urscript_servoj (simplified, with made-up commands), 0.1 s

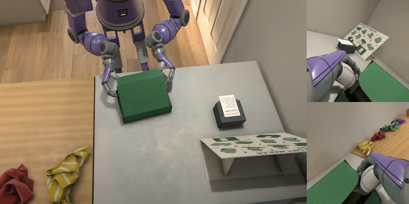R joints 8 16 -28 135 -38 -62 116, 438 -107 111, 73 46 -50, 53 -84 0, 25, tips 15 28 124, 20 69 124, 4 66 125, -13 65 121. L joints 16 28 -38 135 -39 -72 129, 439 114 113, 74 -45 -49, -52 -86 0, 3, tips 15 -36 124, 21 -57 126, 4 -53 125, -12 -51 121. Torso joints 445. Base. Camera 991 -73 1030, -44 11 -89, 25 97 -1
right: servoj([0.1464, 0.2751, -0.4868, 2.3482, -0.6635, -1.0832, 2.0168])
right: rq_move(189)
right: set_thumb([0.015, 0.028, 0.124])
right: set_index([0.020, 0.069, 0.124])
right: set_middle([0.004, 0.066, 0.125])
right: set_ring([-0.013, 0.065, 0.121])
left: servoj([0.2855, 0.4876, -0.6608, 2.3496, -0.6784, -1.2502, 2.2600])
left: rq_move(246)
left: set_thumb([0.015, -0.036, 0.124])
left: set_index([0.021, -0.057, 0.126])
left: set_middle([0.004, -0.053, 0.125])
left: set_ring([-0.012, -0.051, 0.121])
set_torso([0.445])
set_base([0.000, 0.000, 0.0000])

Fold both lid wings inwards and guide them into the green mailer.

right: servoj([0.0831, 0.4184, -0.4373, 2.4216, -0.5285, -1.0047, 2.0094])
right: rq_move(131)
right: set_thumb([0.015, 0.015, 0.124])
right: set_index([0.020, 0.082, 0.124])
right: set_middle([0.004, 0.079, 0.125])
right: set_ring([-0.013, 0.078, 0.121])
left: servoj([0.2883, 0.4890, -0.6643, 2.3472, -0.6673, -1.2466, 2.2548])
left: rq_move(255)
left: set_thumb([0.015, -0.045, 0.122])
left: set_index([0.021, -0.046, 0.123])
left: set_middle([0.004, -0.051, 0.124])
left: set_ring([-0.012, -0.051, 0.120])
set_base([0.000, 0.000, 0.0001])
